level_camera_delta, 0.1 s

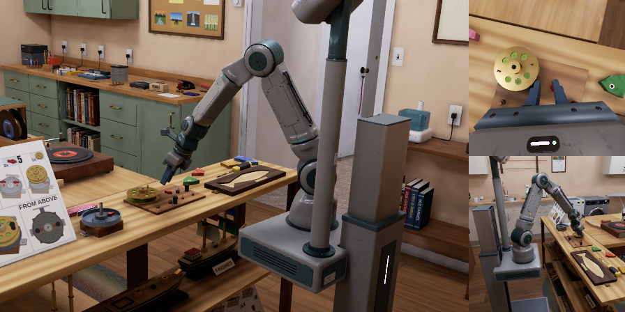R -212 593 1728, -44 88 17, 35 0 94, 25. Base. Camera 658, 1 28 96, 100 -4 0

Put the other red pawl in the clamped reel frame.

R506514511500507499500 B500500500
